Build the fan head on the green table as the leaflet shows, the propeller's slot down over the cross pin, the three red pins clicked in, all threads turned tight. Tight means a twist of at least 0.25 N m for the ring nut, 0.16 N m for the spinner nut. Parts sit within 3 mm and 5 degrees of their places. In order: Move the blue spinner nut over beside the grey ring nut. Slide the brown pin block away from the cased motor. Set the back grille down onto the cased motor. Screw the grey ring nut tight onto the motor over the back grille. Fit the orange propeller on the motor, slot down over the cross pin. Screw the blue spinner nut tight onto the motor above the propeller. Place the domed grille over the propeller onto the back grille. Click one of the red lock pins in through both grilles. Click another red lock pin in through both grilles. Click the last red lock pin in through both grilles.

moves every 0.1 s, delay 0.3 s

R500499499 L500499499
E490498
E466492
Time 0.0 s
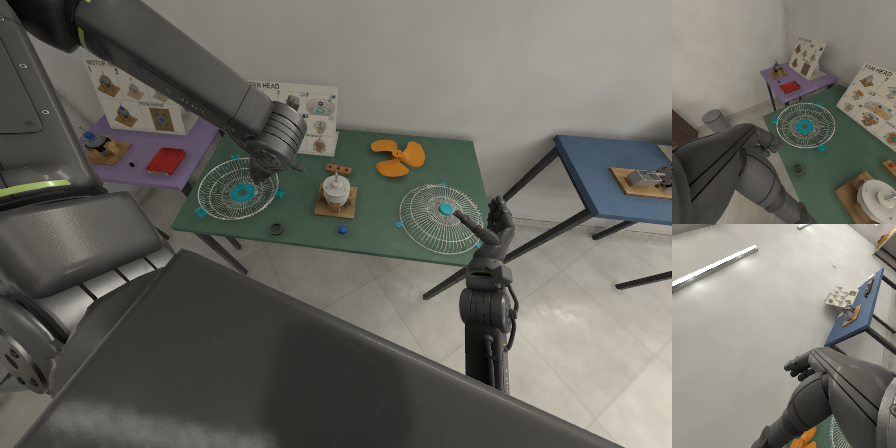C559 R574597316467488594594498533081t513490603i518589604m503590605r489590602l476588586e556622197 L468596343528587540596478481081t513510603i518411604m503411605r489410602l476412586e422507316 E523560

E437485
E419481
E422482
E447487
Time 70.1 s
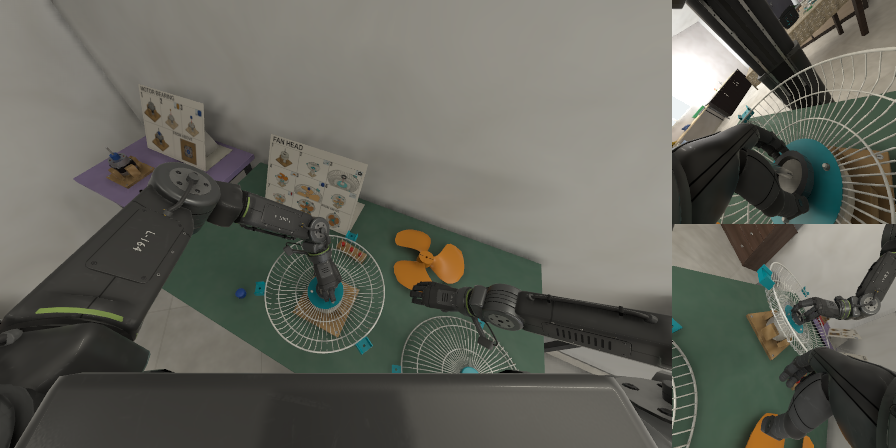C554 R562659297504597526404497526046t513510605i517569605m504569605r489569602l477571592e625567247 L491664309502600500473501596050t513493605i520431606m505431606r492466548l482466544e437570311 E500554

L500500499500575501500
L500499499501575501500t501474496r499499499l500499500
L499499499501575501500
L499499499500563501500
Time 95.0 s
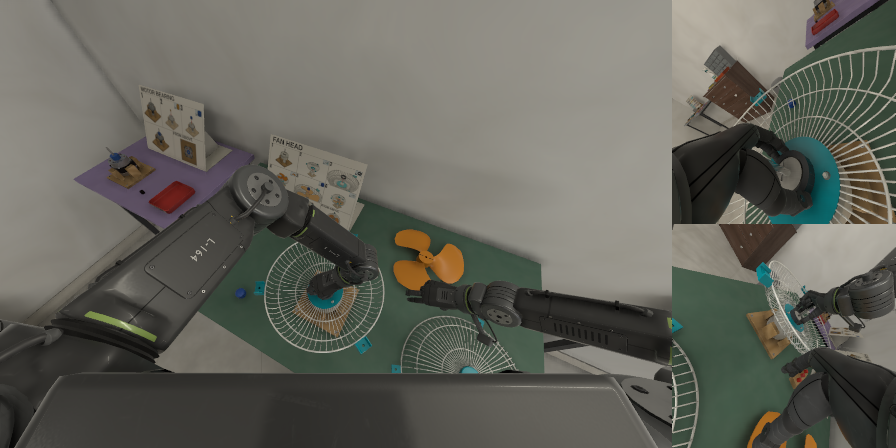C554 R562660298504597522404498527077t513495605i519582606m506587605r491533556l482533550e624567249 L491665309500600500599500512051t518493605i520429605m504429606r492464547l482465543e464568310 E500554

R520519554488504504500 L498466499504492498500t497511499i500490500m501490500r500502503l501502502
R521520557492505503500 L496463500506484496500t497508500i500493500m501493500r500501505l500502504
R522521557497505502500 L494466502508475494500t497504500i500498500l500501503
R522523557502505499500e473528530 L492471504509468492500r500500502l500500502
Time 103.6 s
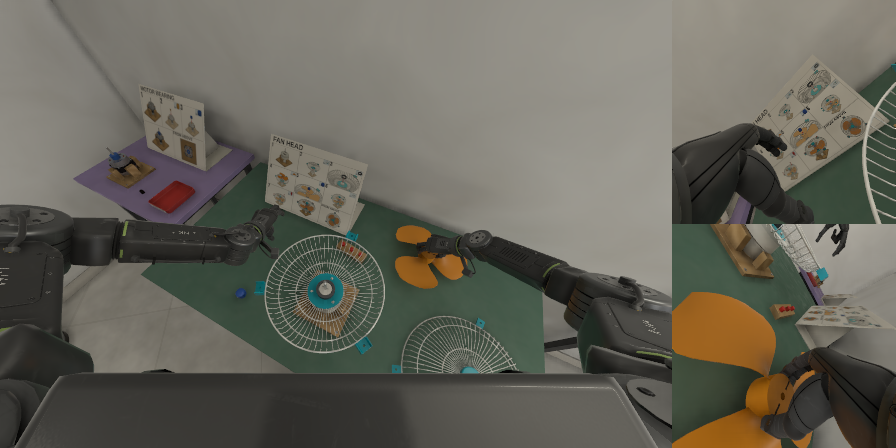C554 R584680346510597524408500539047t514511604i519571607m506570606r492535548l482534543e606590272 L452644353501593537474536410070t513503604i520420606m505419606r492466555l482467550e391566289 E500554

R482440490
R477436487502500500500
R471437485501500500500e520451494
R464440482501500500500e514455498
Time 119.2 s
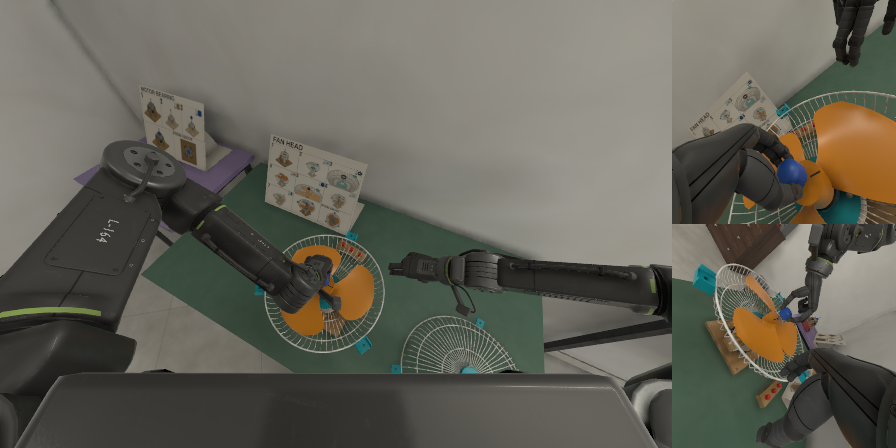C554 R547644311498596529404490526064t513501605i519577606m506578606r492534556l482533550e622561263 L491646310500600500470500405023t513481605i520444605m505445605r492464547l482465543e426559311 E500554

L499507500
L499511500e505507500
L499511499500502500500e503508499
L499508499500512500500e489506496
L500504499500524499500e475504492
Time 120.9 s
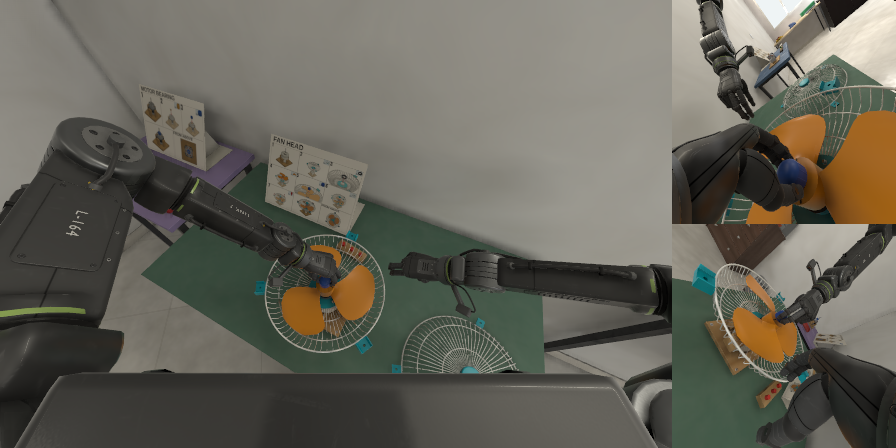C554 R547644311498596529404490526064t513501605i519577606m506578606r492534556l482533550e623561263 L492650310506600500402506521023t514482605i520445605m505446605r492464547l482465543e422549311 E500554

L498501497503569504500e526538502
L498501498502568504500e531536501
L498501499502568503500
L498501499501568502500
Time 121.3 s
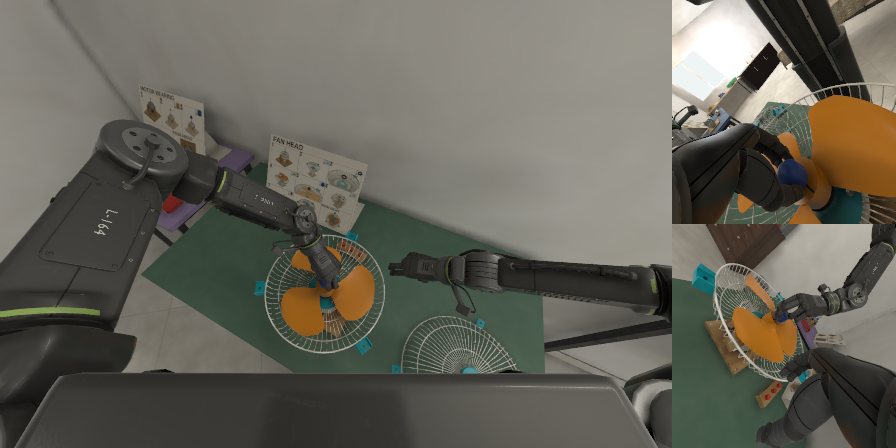C554 R547644311498596529404490526064t513501605i519577606m506578606r492534556l482533550e622561262 L492650308504600499444503583023t513482605i520445605m505446605r492464547l482465543e431553312 E500554

L498500499501568501500e552499502
L498500499500569501500
L498500499500569501500
L498500500500569501500e543485497
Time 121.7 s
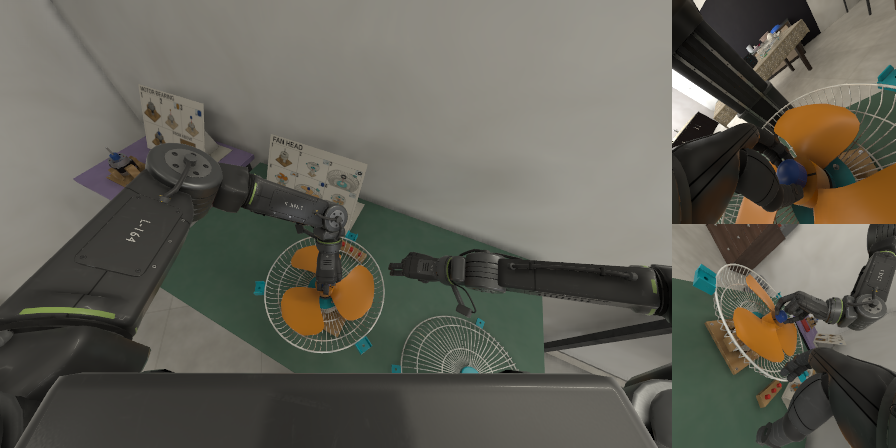C554 R547644311498596529404490526064t513501605i519577606m506578606r492534556l482533550e622561263 L491650309501600500515500599023t513482605i520445605m505446605r492464547l482465543e441561313 E500554

L498500500500569501500
L498500500500566501500
L498500500500548501500
hold
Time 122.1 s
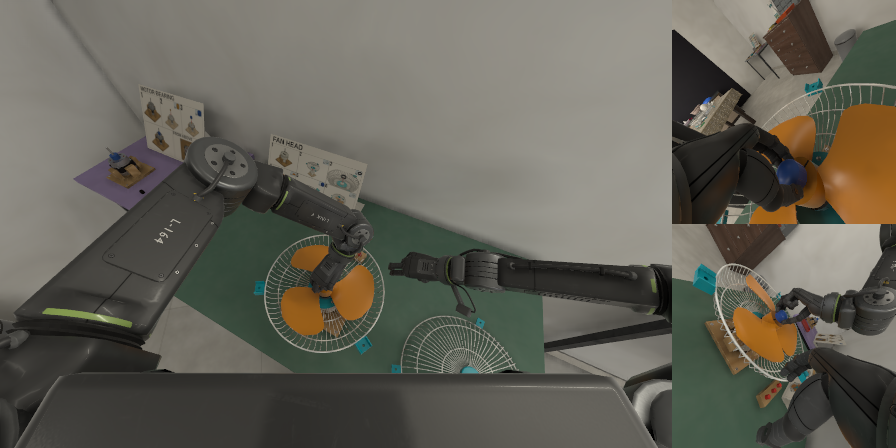C554 R547644311498596529404490526064t513501605i519577606m506578606r492534556l482533550e622561263 L491650309501600499578500562023t513482605i520445605m505446605r492464547l482465543e455558313 E500554

L499500499500512500500
hold
L499500499
hold
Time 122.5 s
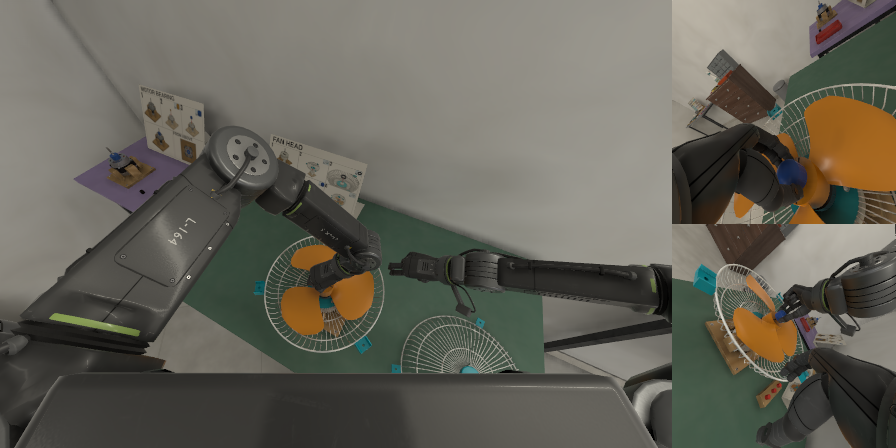C554 R547644311498596529404490526064t513501605i519577606m506578606r492534556l482533550e622561263 L490650309500600499600500509023t513482605i520445605m505446605r492464547l482465543e463554312 E500554

Lt501478493i498512496m500508496
L500500500501498500500t500492499i499504499m500503499
L501500501501494500500t500501500i500499500m500499500
L501500501500485500500t500501500i500499500m500499500
L500500500500473500500t500502500i500499500m500499500
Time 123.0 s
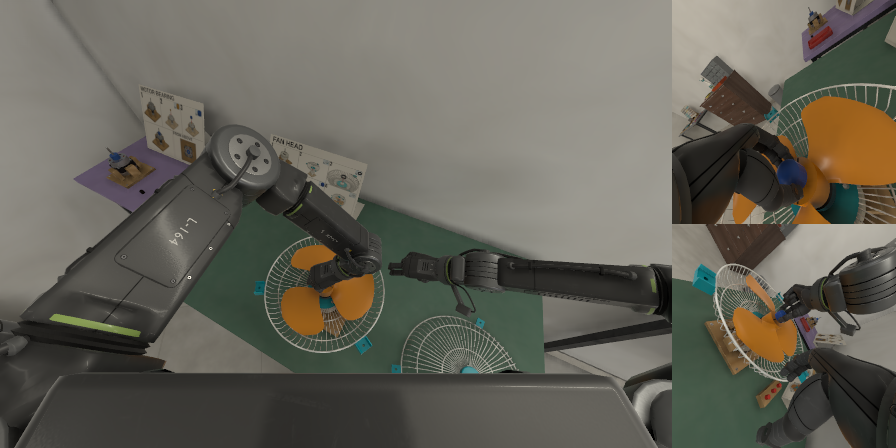C554 R547644311498596529404490526064t513501605i519577606m506578606r492534556l482533550e622561263 L490650309500600499600500505023t513482605i520445605m505446605r492464547l482465543e463553312 E500554

L500500500500458500500t501502500i500498500m500499500e486510502
L500500499500446499500t501505500i500494500m500494500r500501501l500501501
L499500499500437499500t500504500i500492500m500492499e466517503
L499500499500434500500t500501500i500495500m500493499r500502505l500501503
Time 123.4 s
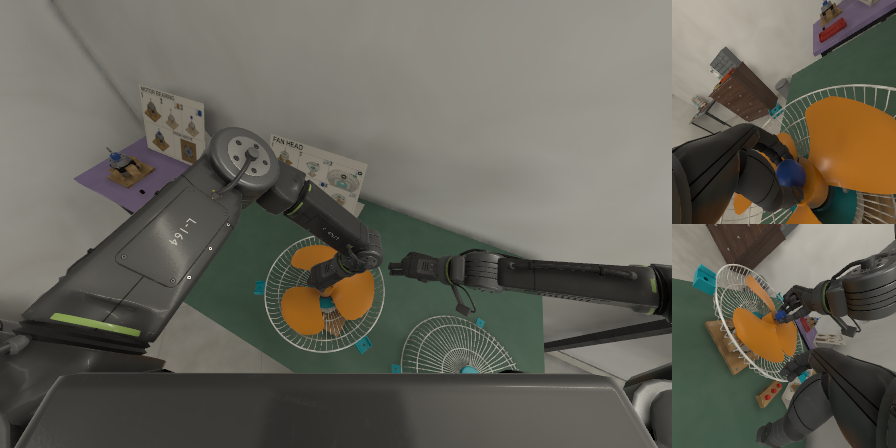C554 R547644311498596529404490526064t513501605i519577606m506578606r492534556l482533550e622561263 L491650309499600500598501519028t512484605i520443606m505443606r492464547l482465543e462555313 E500554

L498500499500432500500m500497500r500501503l500501503
L498500499500432500500r500501506l501501505
L498499500499431499500m500501500e446511497
L498499499499431498500m500501500l500500503
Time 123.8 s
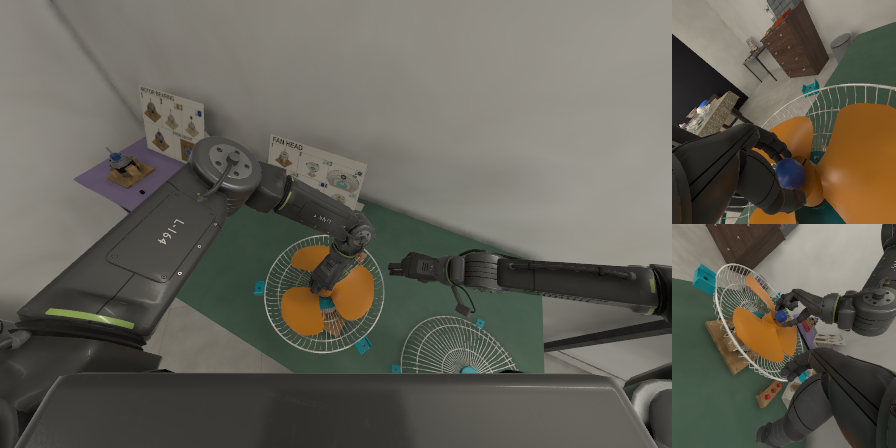C554 R547644311498596529404490526064t513501605i519577606m506578606r492534556l482533550e622561263 L491650309500600500568500573039t513487605i520436606m505435605r492465548l482466544e453559313 E500554

L498499499498431497500r500500502
L498499499498431496500l500500501
L498499499497431496500
L498499499497432496500
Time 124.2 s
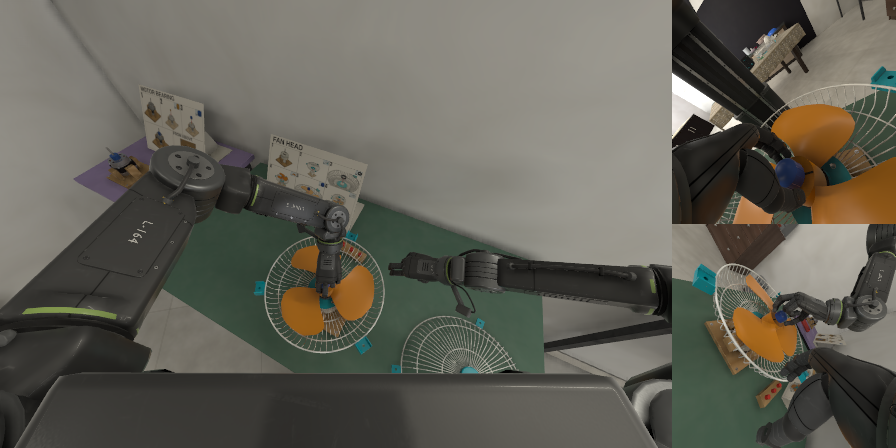C554 R547644311498596529404490526064t513501605i519577606m506578606r492534556l482533550e622561263 L491650309500600500499500600038t513486605i520435606m505435605r492466554l482467549e438562313 E500554

L499498499497432497500
L500498499497434497500
L500498499497444497500
L500497498498456497500
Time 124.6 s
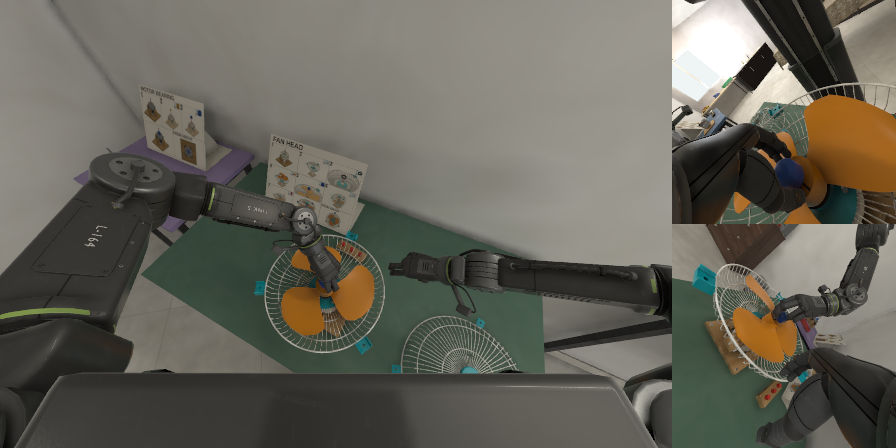C554 R547644311498596529404490526064t513501605i519577606m506578606r492534556l482533550e622561263 L491650309503600500431502572038t513486605i520435606m505435606r492466555l482467550e420562309 E500554

L500497498498466498500e516473508
L499498499499471499500e512484505
L498500500499471501500e505493502
L497500500498462502500e497504499
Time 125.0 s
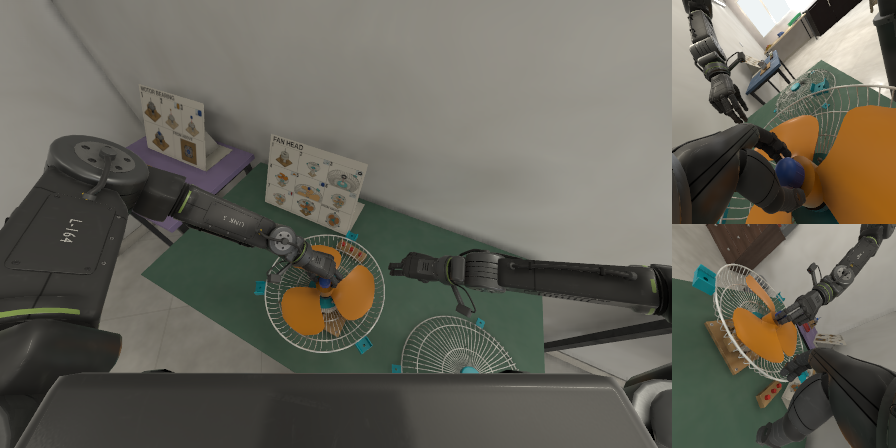C554 R547644311498596529404490526064t513501605i519577606m506578606r492534556l482533550e622561263 L491650309506600499401506516038t513486605i520435606m505435606r492466555l482467550e417553309 E500554

L498500499498449502500e488520495
L498501498497439503500e478543488
L497501497497435505500e475564481
L495501497497433506500t500498500e487574479
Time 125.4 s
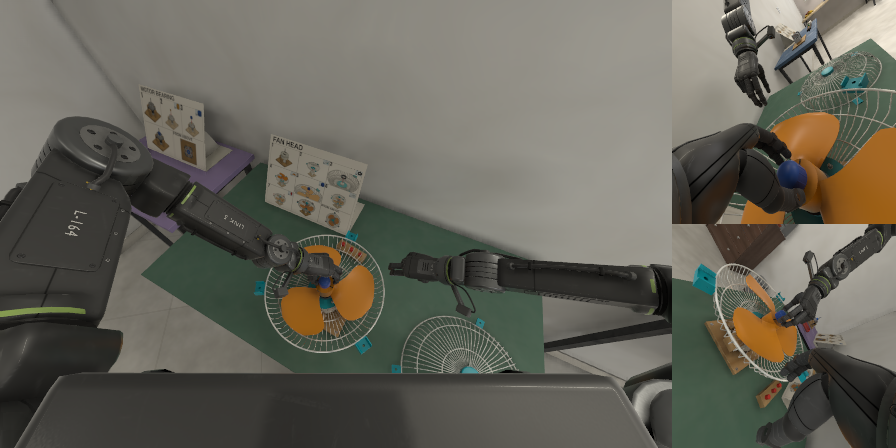C554 R547644311498596529404490526064t513501605i519577606m506578606r492534556l482533550e622561263 L492650309507600499402507481038t513486605i520435606m505435606r492466555l482467550e419550310 E500554

L494501497498434506500e508564487
L495501497499450505500e517542495
Le515521500
L500499498501487501500
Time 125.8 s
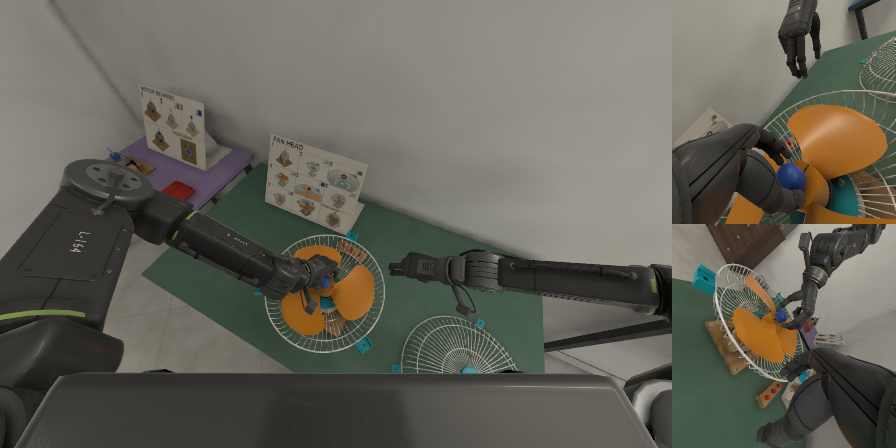C554 R547644311498596529404490526064t513501605i519577606m506578606r492534556l482533550e622561263 L492650310504600500436503423039t513487605i520435606m505435606r492466555l482467550e413566306 E500554

L500499499
hold
hold
L500499500501501499500t500498500i500504500m500503500
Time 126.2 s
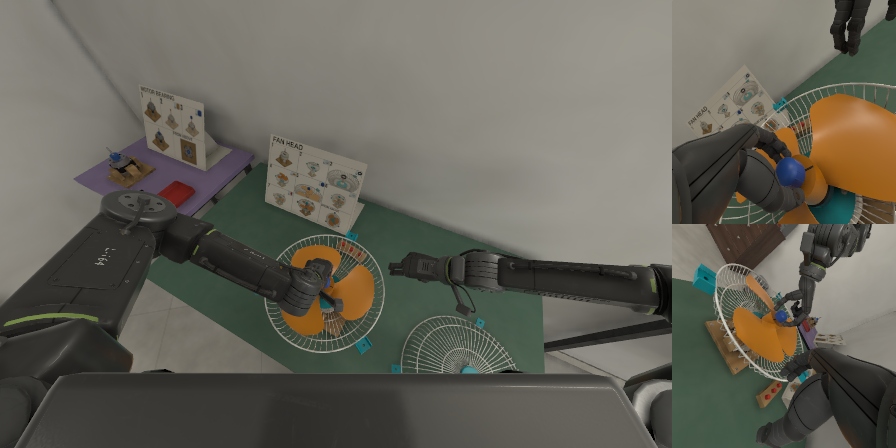C554 R547644311498596529404490526064t513501605i519577606m506578606r492534556l482533550e622561263 L491650309499600499474499403037t513485605i520435606m505435606r492466555l482467550e417576304 E500554

L500499500501502499500t500495500i500507500m500506500
L499500500500503500500t500495500
L499500499500503500500t500495500i500507500m500506500
L499500499500504500500t500500499i499507500m500506500
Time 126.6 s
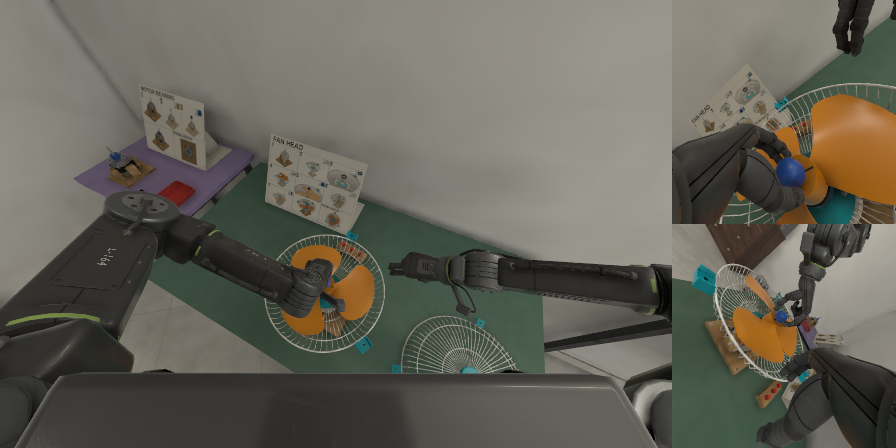C554 R547644311498596529404490526064t513501605i519577606m506578606r492534556l482533550e622561263 L491650309500600500475500403036t513485605i520436606m505436606r492466555l482467550e417576304 E500554

L499499499500507499500i499502500m500506500
L499500498500516499500t500492498i499505498m500503498
L499500498500527498500t501481496i499509497m500506497r500500498l500500499e484481499
L498500498500544497500t502472492i498514495m500510495l500500498e475475495
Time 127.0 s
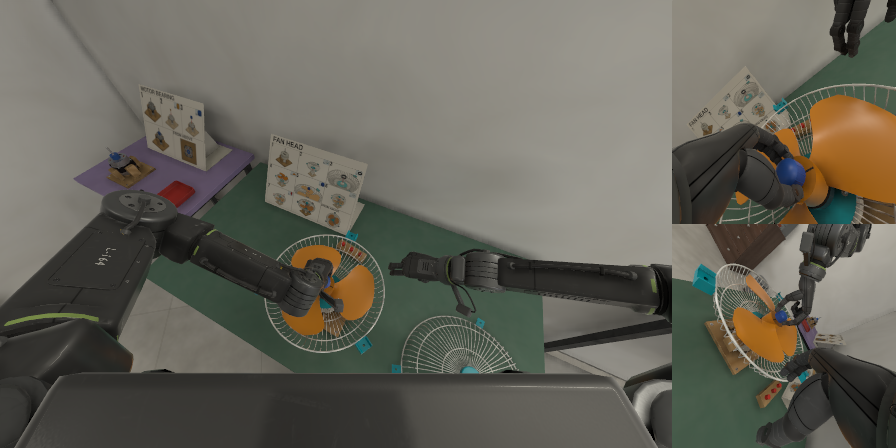C554 R547644311498596529404490526064t513501605i519577606m506578606r492534556l482533550e622561263 L491650309500600500472500404027t513482605i521442606m505442606r492466555l482467550e417575304 E500554

L498499498501558496500t503472491i498515495m500512495r500500497l501500498e471472492
L499499498502568496500i498516495l501500498
L499499499502572495500r500500498l501499498
L499499499503574496500r500500498l500500498
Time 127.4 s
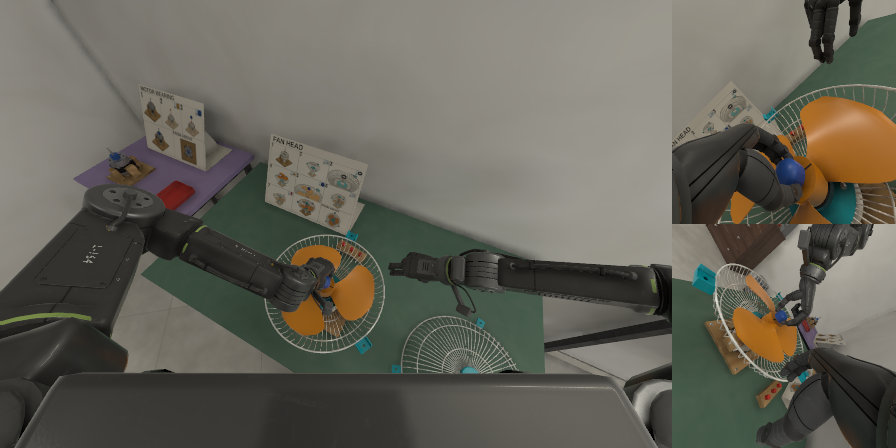C554 R547644311498596529404490526064t513501605i519577606m506578606r492534556l482533550e622561263 L491650309501600500448501414024t512480604i520443606m505444605r492466554l482467549e413571304 E500554

L499498499503574497500r500500498l500500498
L500498499504574498500e558460524
L499498499503575500500m499512495r499500498l500500498e554478518
L499499498503575502500e546497513
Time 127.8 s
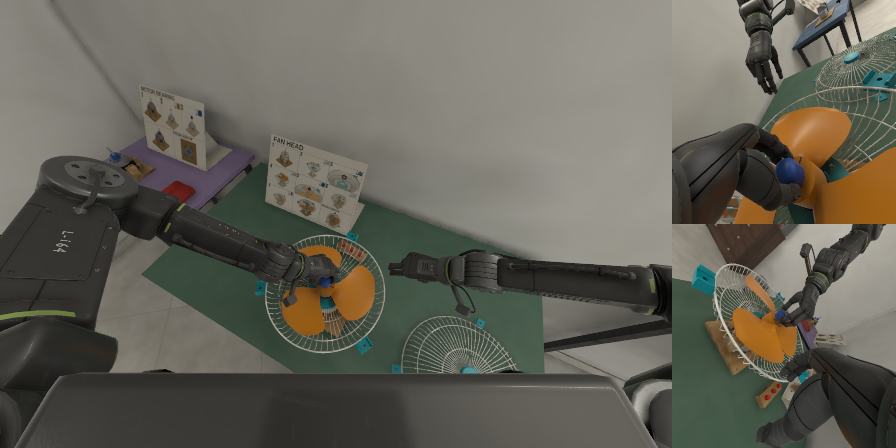C554 R547644311498596529404491526064t513501605i519577606m506578606r492534556l482533550e623561263 L492651309505600500403505474023t511480604i521444606m506444605r492466551l483466546e412558306 E500554

Re499500502 L498499498503575505500e539513509
L498500498503575506500i498514495r500499498l500499499e535526506
L498500499503575506500e532532503
L498500500503574504500e536534502
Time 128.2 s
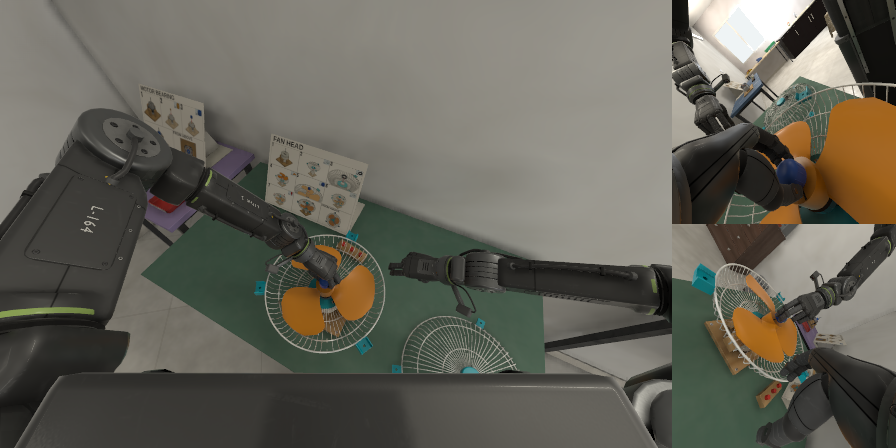C554 R547644311498596529404491526064t513501605i519577606m506578606r492534556l482533550e623561262 L492650309508600500416507553023t513481605i521444606m505445605r492466549l482467544e428548312 E500554

L498500500502574503500
L499499500502574502500
L499499500501574501500t505472490m500510496r500499499l500499499e547507499
L499499500501574501500
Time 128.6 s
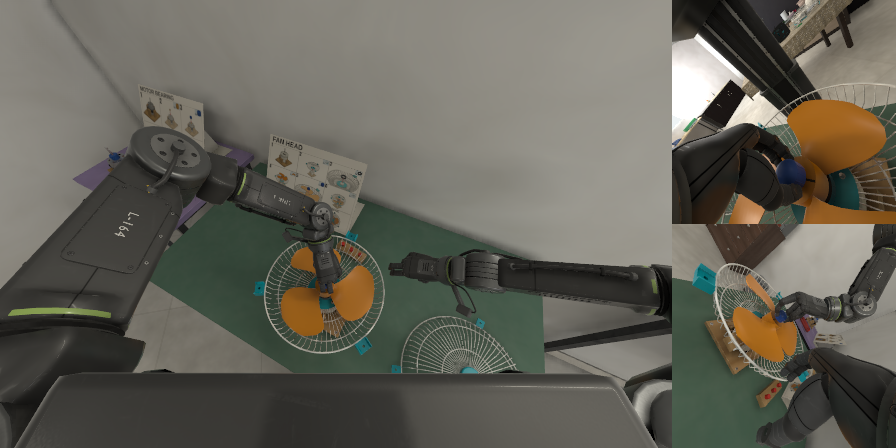C554 R547644310498596529404490526064t513501605i519577606m506578606r492534556l482533550e622561262 L491650308502600499483501599023t512481605i521445605m505445605r492465548l482466543e438556313 E500554

L499499500500574501500e543491496
L499499500500574501500
L499499501500571501500
L499499500500552501500
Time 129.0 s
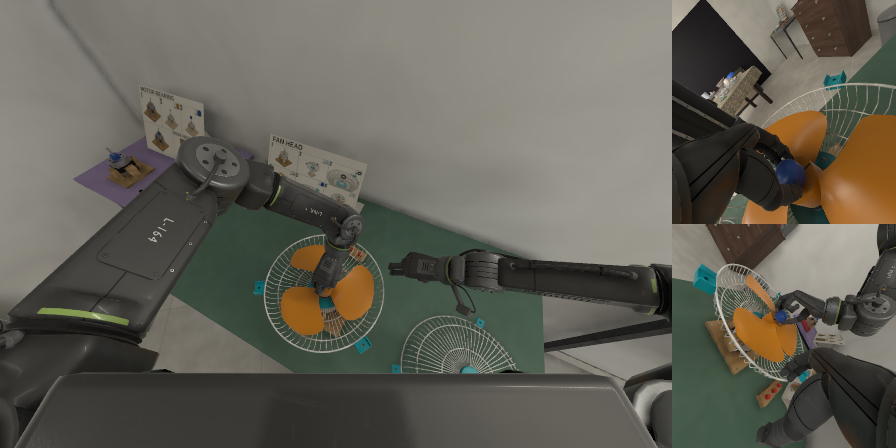C554 R546644311498596529404490526064t513501605i519577606m506578606r492534556l482533550e622561263 L490650309501600500560500580023t512480604i521444605m505445605r492465547l482465542e452559314 E500554

hold
hold
hold
hold
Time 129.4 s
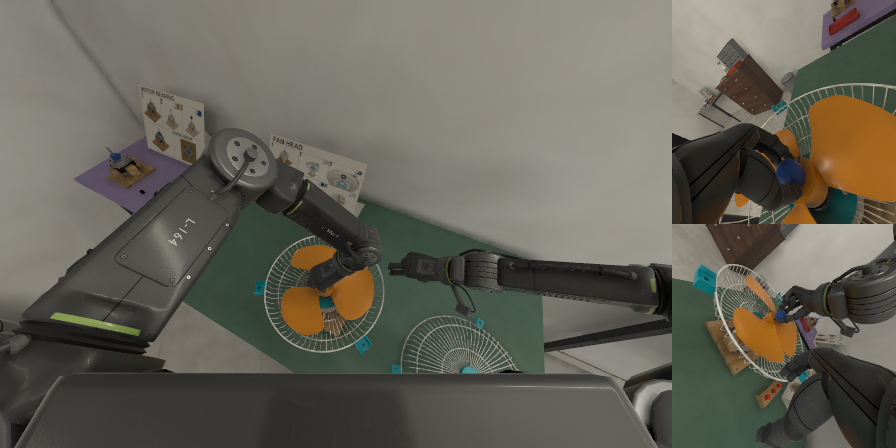C554 R546644311498596529404490526064t513501605i519577606m506578606r492534556l482533550e622561263 L490650309500600500599500516023t513480604i521444605m505445605r492465547l482465542e463554313 E500554

hold
L499499500500497499500t503478494i498511497m500508497r500499500
L499499500500494499500t501493499i499504499m500503499r500499500
L500499500501484499500t500501500i500499500m500499500r500501500
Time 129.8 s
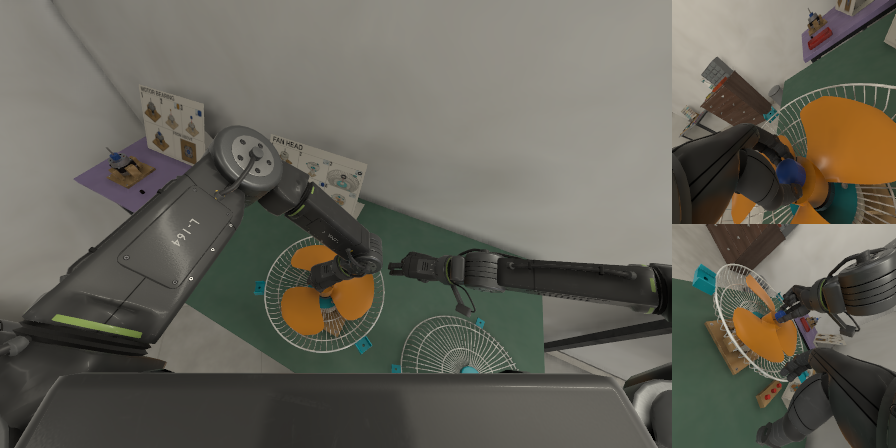C554 R547644311498596529404490526064t513501605i519577606m506578606r492534556l482533550e622561263 L491650309499600499600501505023t513480604i521444605m505445605r492465547l482465542e464554312 E500554

L500499500501473500500t500501500i500499500m500499500r500501500
L500500499500457500500t501501500i500498500m500498500
L500500499500444500500t501502500i500498500m500499500
L499500498500436499500t501505500i500494500m500496500r500500501l500500501
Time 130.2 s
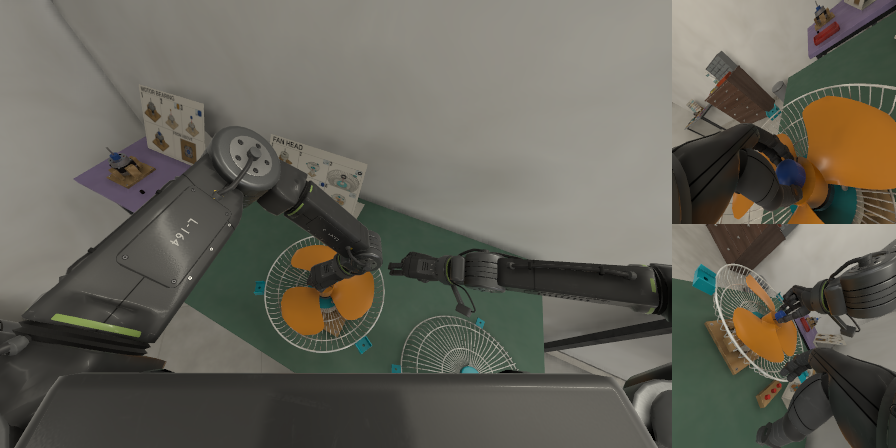C554 R547644311498596529404490526064t513501605i519577606m506578606r492534556l482533550e622561263 L491650309500600500599500514027t511482605i521443606m505443605r492465547l482465542e463554312 E500554

L499500499500433499500t500504500i500494500m500494500r500501503l500501503
L498499499500432500500t500502500i499496500r500501506l501503504
L499499499499431500500m500497500l500501504e450515499
L499499499499431499500
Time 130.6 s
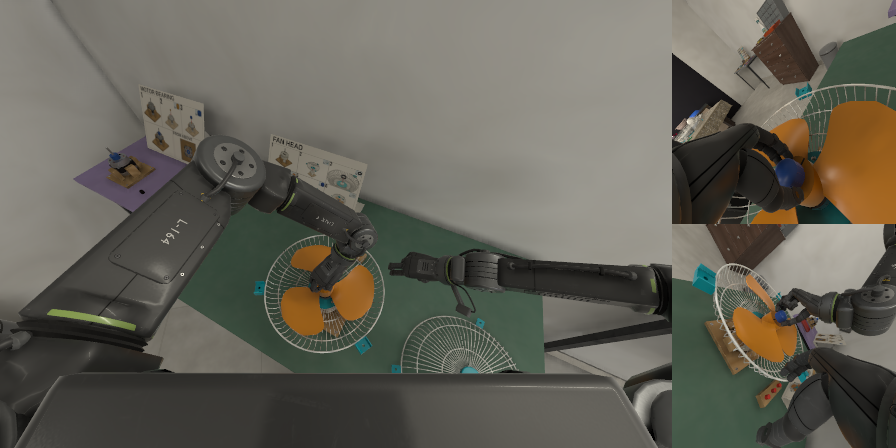C554 R547644311498596529404490526064t513501605i519577606m506578606r492534556l482533550e622561263 L491650309500600500575500567034t512485605i521439606m505439606r492465547l482465543e457558313 E500554

L498500499499431498500t500499500m500501500r500500502l500500501
L498500499499431497500r500500503l501501503
L498499499498431496500
L499499499497431496500
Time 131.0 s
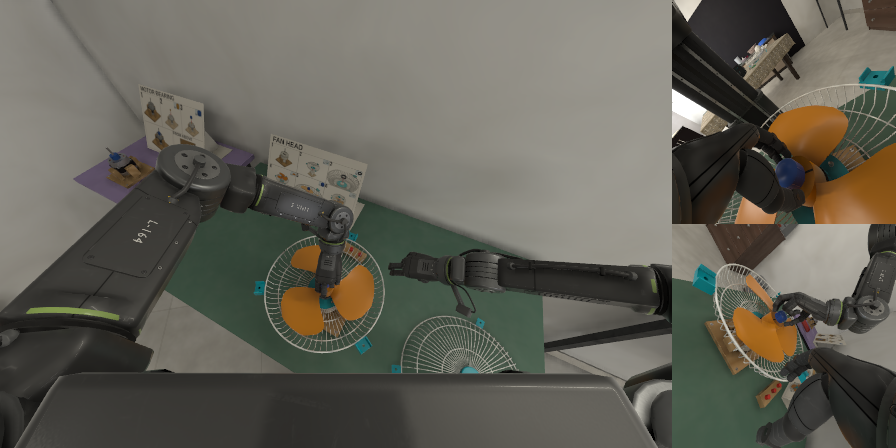C554 R547644311498596529404490526064t513501605i519577606m506578606r492534556l482533550e622561263 L491650309500600500509500600038t512486605i520436606m505435606r492466553l481466547e442562313 E500554

L499498499497431496500
L499498499497431497500
L499498499497433497500
L500498499497443497500
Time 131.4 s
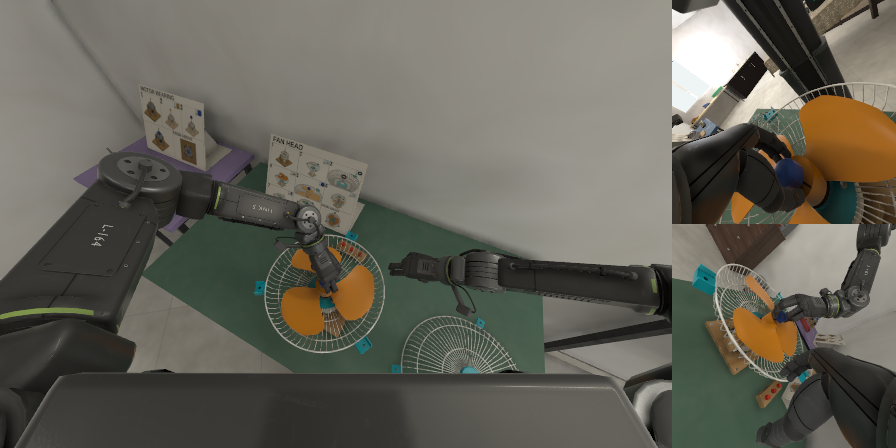C554 R547644311498596529404490526064t513501605i519577606m506578606r492534556l482533550e622561263 L491650309503600500438502579037t512485605i520436606m505436606r492466555l482468550e424562310 E500554

L500498498497456497500
L500497499498466497500e515475507
L499498499499471499500e509486504
L498499500499471500500
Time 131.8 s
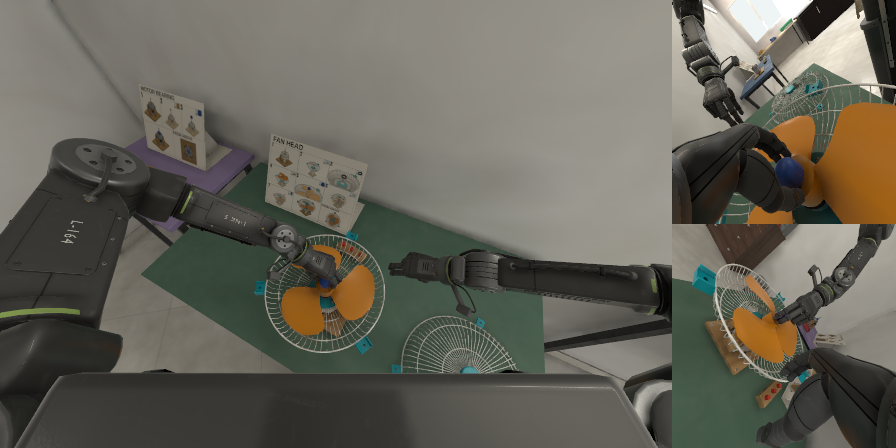C554 R547644311498596529404490526064t513501605i519577606m506578606r492534556l482533550e623561263 L491650309505600500402505521037t512485605i520436606m505436606r492466555l482468550e416556308 E500554

L498500500498461502500e498505499
L498500499498449502500e489520495
L498501498497439504500e479543488
L497501497497435505500e477566480
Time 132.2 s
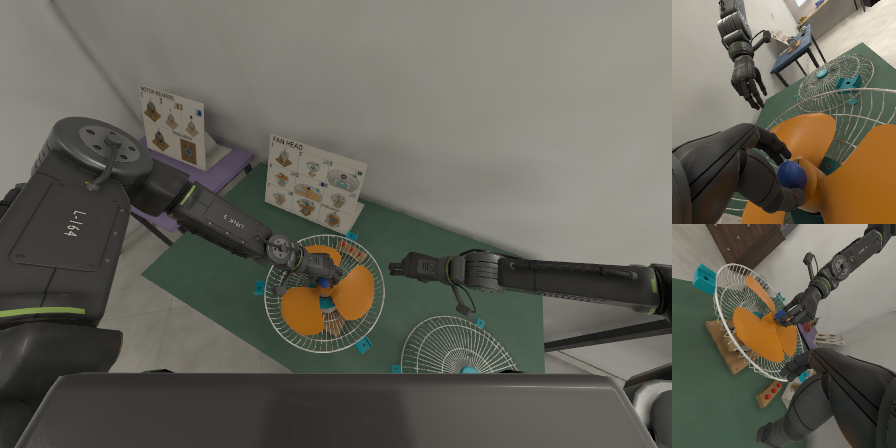C554 R547644311498596529404490526064t513501605i519577606m506578606r492534556l482533550e622561263 L492650309507600499401507487037t512485605i520436606m505436606r492466555l482468550e419549310 E500554

L495502497497433506500e487572480
L494501497498435506500t502498500e508563487
L495500497499450504500e517541495
hold
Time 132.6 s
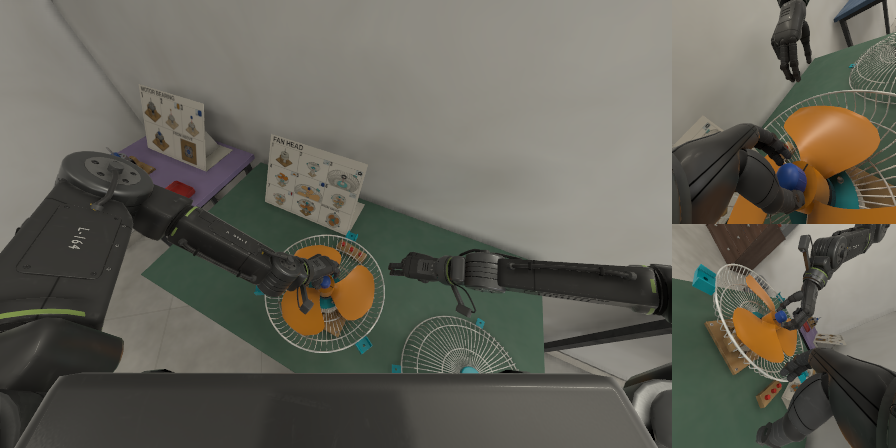C554 R547644311498596529404490526064t513501605i519577606m506578606r492534556l482533550e622561263 L492650310505600500430503429038t511487605i520436606m505436606r492466555l482468550e414560307 E500554

L500499498501487501500t500500499
hold
Lt499500500
hold
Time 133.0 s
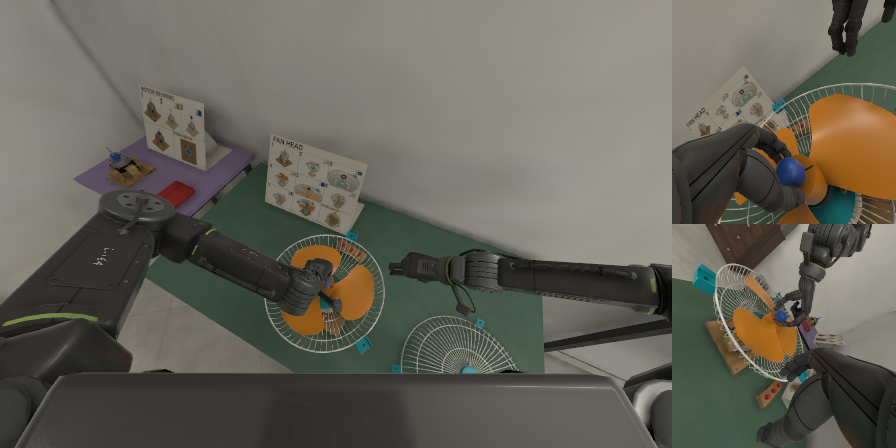C554 R547644311498596529404490526064t513501605i519577606m506578606r492534556l482533550e622561263 L491650309500600499473499404037t513485605i520436606m505436606r492466555l482468550e416575304 E500554

Lt500499501i500504500m500503500
Lt500495500i500506500m500506500
L500500500500502500500t500495500i500506500
Lt500495500i500507500m500506500
